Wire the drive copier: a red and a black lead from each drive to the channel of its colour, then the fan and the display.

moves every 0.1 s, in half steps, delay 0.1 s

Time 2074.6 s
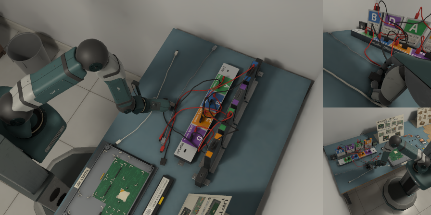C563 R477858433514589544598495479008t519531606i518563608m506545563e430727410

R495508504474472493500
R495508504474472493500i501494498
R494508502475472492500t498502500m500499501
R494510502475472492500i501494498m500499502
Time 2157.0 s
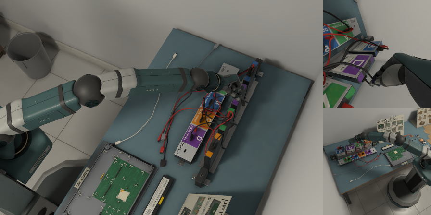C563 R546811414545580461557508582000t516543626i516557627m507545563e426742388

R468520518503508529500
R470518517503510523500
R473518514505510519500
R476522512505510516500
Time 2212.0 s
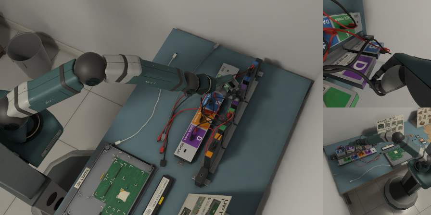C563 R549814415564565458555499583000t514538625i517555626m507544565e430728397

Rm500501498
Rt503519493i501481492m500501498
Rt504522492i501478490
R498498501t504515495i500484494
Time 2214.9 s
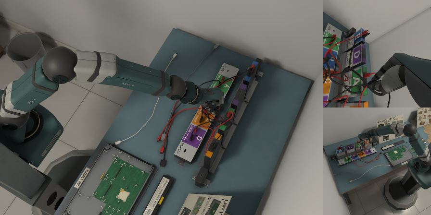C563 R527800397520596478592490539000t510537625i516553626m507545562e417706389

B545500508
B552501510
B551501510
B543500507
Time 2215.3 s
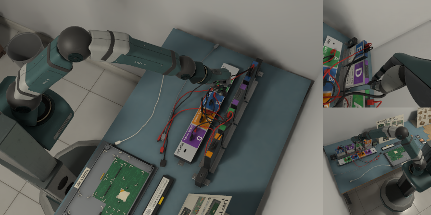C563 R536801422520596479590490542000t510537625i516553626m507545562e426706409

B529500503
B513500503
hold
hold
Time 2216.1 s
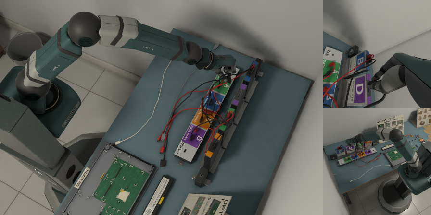C563 R539801429520596479590490542000t510537625i516553626m507545562e430706416

hold
hold
R494482462506514505500
R486466425513528508500
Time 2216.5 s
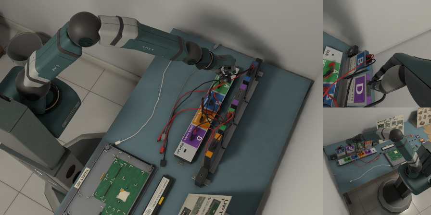C563 R539800427518596480592491539000t510537625i516553626m507545562e429705415

R482464409516534508500t506520494i503482493m500500501
R480474410514534509500t506518494i503483493
R478492414516534511500
R475508414514534509500
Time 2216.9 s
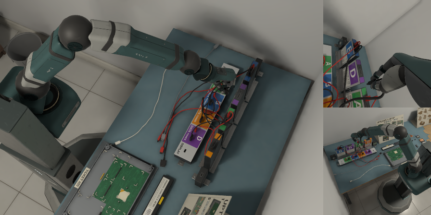C563 R534795409508599488599494514000t510538625i517553626m507545563e425701408

R472518413516534508500
R473522420513532508500
R482516449508518504500
R493508478501506502500
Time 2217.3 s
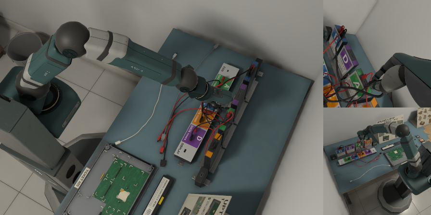C563 R529798394502600497600498493000t510538625i517553626m507545563e424700403

hold
hold
hold
hold
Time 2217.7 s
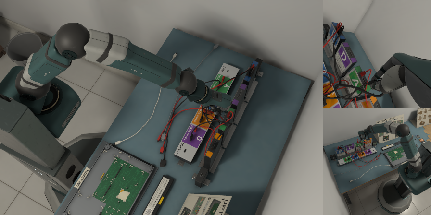C563 R529799393502600497600498492000t510538625i517553626m507545563e424700402

B504500501
B517500503
B533500506
B544500509
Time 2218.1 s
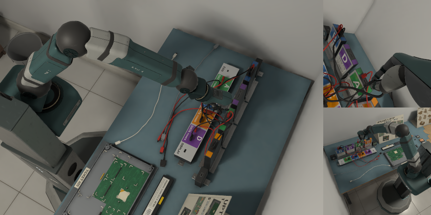C563 R532798400502600497600498493000t510538625i517553626m507545563e427700409

B546500509
B539500508
B524500505
hold
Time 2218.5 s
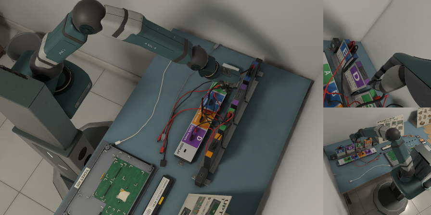C563 R539799419501600496600498496000t510538625i517553626m507545563e434700425

hold
hold
hold
hold
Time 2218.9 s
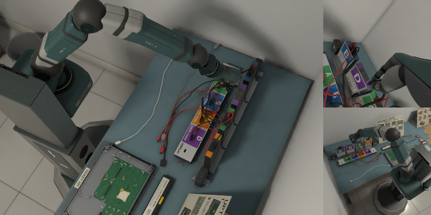C563 R539799419502600497600498496000t510538625i517553626m507545563e434700425

hold
hold
hold
hold
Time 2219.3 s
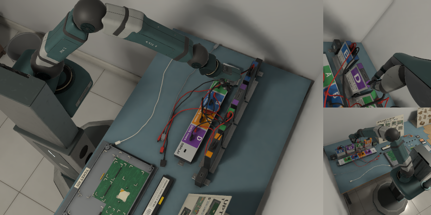C563 R539799419502600497600498496000t510538625i517553626m507545563e434700425

R496472466500506500500
R492448430500514500500
R485458406503518500500
R482488398501520502500
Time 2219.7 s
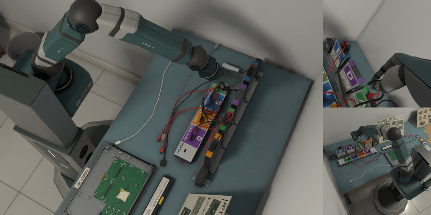C563 R537792407501600497599498487000t510538625i517553626m507545563e431698421

R482526402501520502500
R482548415500516500500
R488538448500510500500
R493514480
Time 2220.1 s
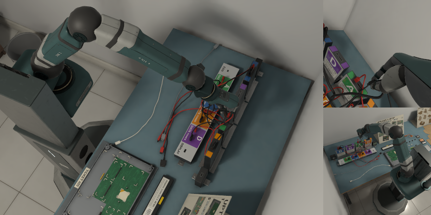C563 R534798390500600498597499476000t510538625i517553626m507545563e432700415

hold
hold
hold
hold
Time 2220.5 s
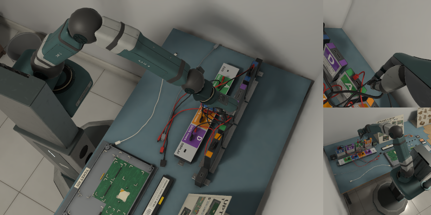C563 R534798390500600498597499476000t510538625i517553626m507545563e432700415

R500500500 B504500501
B515500503
B531500506
B545500509
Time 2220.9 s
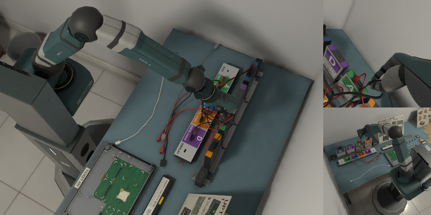C563 R536798396501600498597499476000t510538625i517553626m507545563e435700421

B553501511
B555501511
B550501509
B540500506
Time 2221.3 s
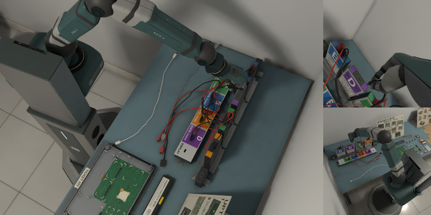C563 R547799422500600498598499479000t510538625i517553626m507545563e444700443

B525500504
hold
hold
hold
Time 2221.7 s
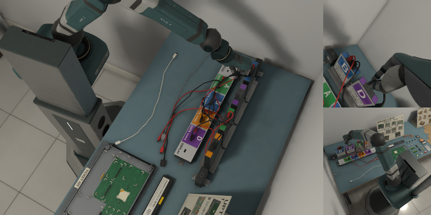C563 R549799429501600498598499480000t510538625i517553626m507545563e447700449

hold
hold
hold
hold
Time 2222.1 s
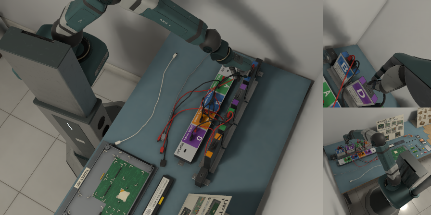C563 R549799429501600498598499480000t510538625i517553626m507545563e447700449

hold
R487490458498506501500
R473482413498512501500
R463478393497516502500
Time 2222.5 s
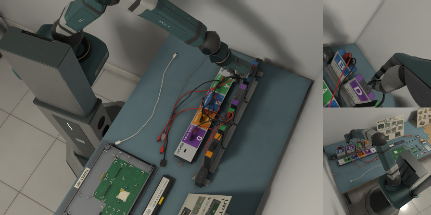C563 R547797420500600497597499476000t510538625i517553626m507545563e445699447

R461480394497514502500t507521493i504480492
R457482397497516502500t507524491i504477490
R456488398498518501500t507527489i505474488
R460514407504524500500t507525490i505475489
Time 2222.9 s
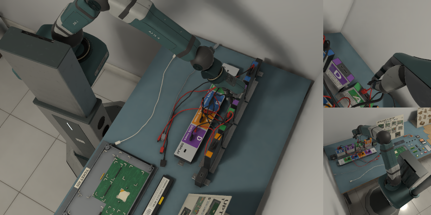C563 R538793399499600495593500464000t510538625i516553626m507545563e440698440

R470536424508526497500t507521493i504480492m500500499
R484530453505518497500t507518494i503483493
hold
hold
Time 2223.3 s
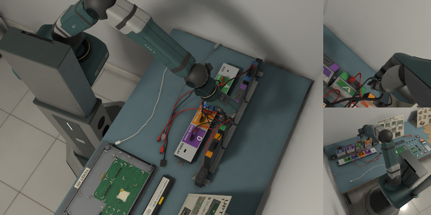C563 R534798389500600500588500452000t510537625i517553626m507545562e441700436

R497500499m500500501
hold
hold
B502500501
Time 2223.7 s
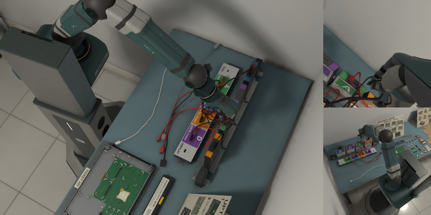C563 R534798388500600499588500453000t510537625i517553626m507545563e441700435

B511500502
B526500505
R503500505 B541500508
B551501511
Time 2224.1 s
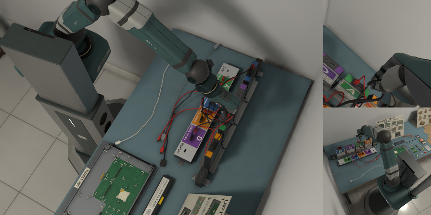C563 R538798399500600500589500453000t510537625i517553626m507545563e445700445

B555501512
B552501510
B542500507
B528500504
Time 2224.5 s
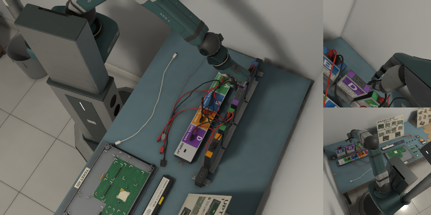C563 R548798424500600499590500456000t510537625i517553626m507545563e453700467

B512500502
hold
hold
hold
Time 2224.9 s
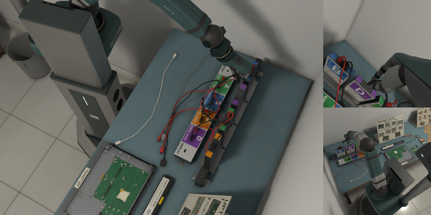C563 R549798427500600499590500457000t510537625i517553626m507545563e454700470

hold
hold
hold
hold
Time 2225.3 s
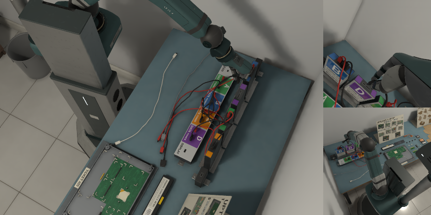C563 R549798427500600499590500457000t510537625i517553626m507545563e454700470

hold
R493508476500506500500
R490520455500510500500
R500532461
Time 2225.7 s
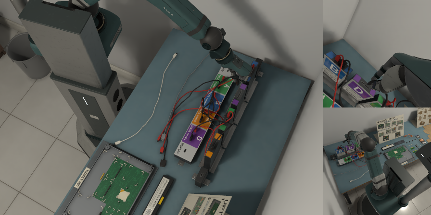C563 R548800422500600500589500453000t510537625i517553626m507545563e455701468

R510538478
R515536489
R509528492
R504516495
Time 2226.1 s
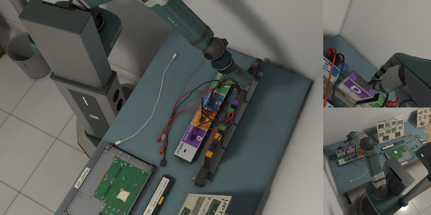C563 R551807419500600500588500453000t510537625i517553626m507545563e459706465

R502506499
hold
hold
R473502477497502502500
R446504455493502504500
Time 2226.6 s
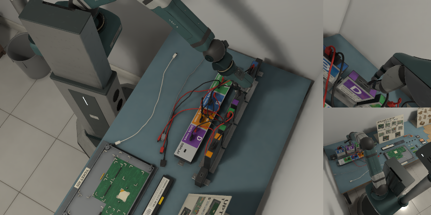C563 R551808418500600499588500453000t510537625i517553626m507545563e459706464

R439506447491500505500
R450510453493500504500
R464512461495500503500
R475510466495500503500
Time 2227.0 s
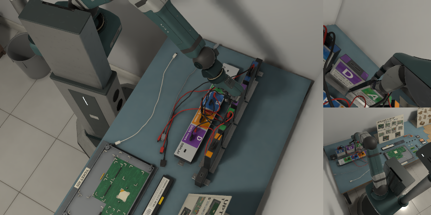C563 R539810408497600494588500452000t510537625i517553626m507545563e455704460

R485506479
hold
hold
hold
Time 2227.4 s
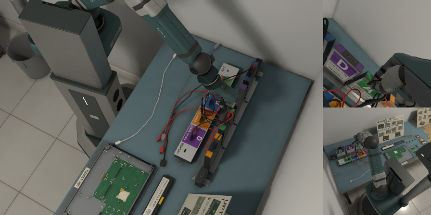C563 R537811405496600492588500452000t510537625i517553626m507545563e454705459

R503500498
R507500496
R508500498
R507498496
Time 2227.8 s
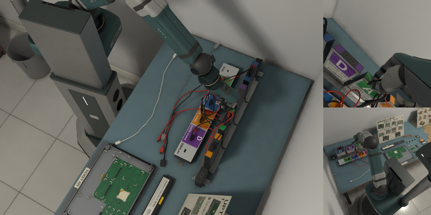C563 R538811404496600492588500452000t510537625i517553626m507545563e455705459

R507498496
R507500496
hold
hold
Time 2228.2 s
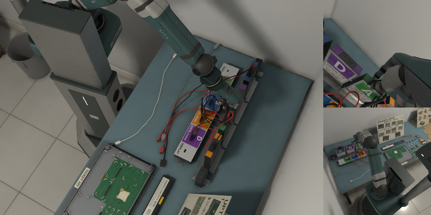C563 R539811403496600492588500452000t510537625i517553626m507545563e456706458

hold
R502500499
R503500498
R505500497
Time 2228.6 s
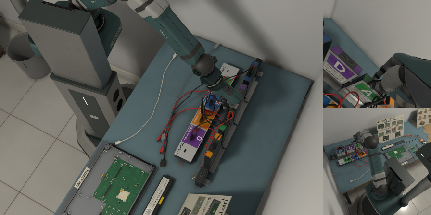C563 R539811403496600492588500452000t510537625i517553626m507545563e456706458

hold
R503500498t506520493i502482492
Rt506523492i503479491
Rt506526490i503476489
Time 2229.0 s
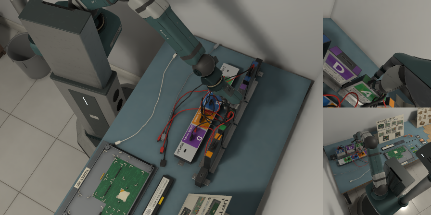C563 R540811403496600492588500452000t512537625i519552626m507545563e456707458

Rt506529488i503473487
Rt507532486i505470485
Rt507535484i506468483
Rt508535484
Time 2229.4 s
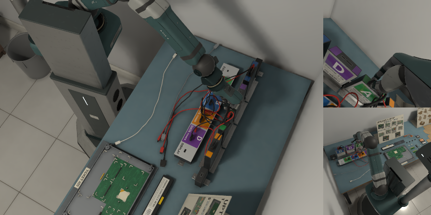C563 R540811403496600492588500452000t511537625i517552626m507545563e456707458

hold
R503500501
R504500500
R506500499
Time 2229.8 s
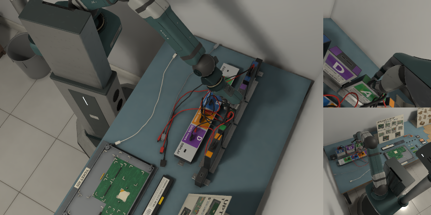C563 R540811403496600493588500452000t511537625i517552626m507545563e456707458

hold
hold
hold
hold
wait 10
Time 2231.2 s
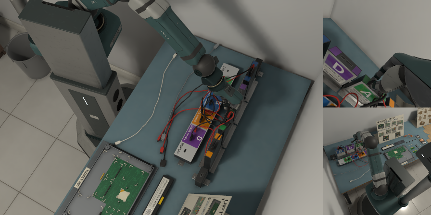C563 R540811403496600493588500452000t511537625i517552626m507545563e456707458

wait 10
R506500499
R508500498
hold
R508500498
